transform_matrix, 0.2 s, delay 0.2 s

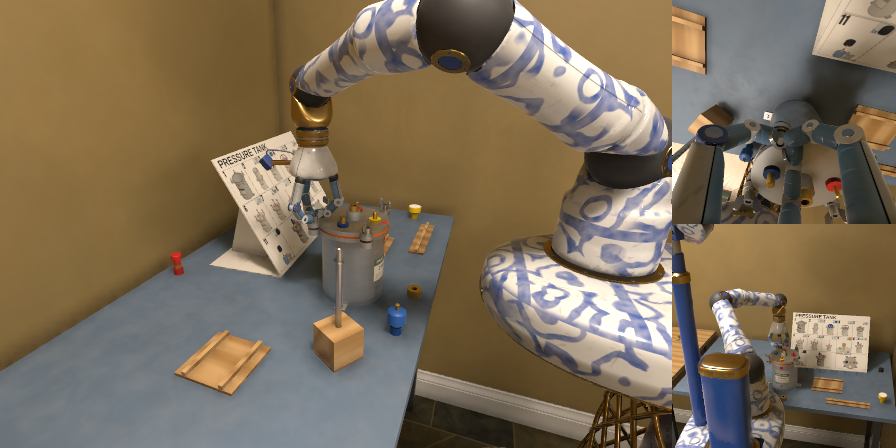R 548 -5 170, -1 2 -100, -30 -95 -1, 10, tips 0 -16 133, 11 4 129, 3 11 130. Base. Camera 276 649 453, 30 -87 -38, -94 -33 0
matrix: 0.954 -0.299 -0.014 0.548 -0.299 -0.954 0.017 -0.005 -0.018 -0.012 -1.000 0.170; gripper: 0.010; thumb: 0.000 -0.016 0.133; index: 0.011 0.004 0.129; middle: 0.003 0.011 0.130
base: 0.000 0.000 0.000

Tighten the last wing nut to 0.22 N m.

matrix: 0.834 -0.552 -0.014 0.549 -0.552 -0.834 0.008 -0.005 -0.016 0.001 -1.000 0.170; gripper: 0.000; thumb: 0.000 0.000 0.121; index: -0.008 -0.004 0.115; middle: 0.007 -0.011 0.118
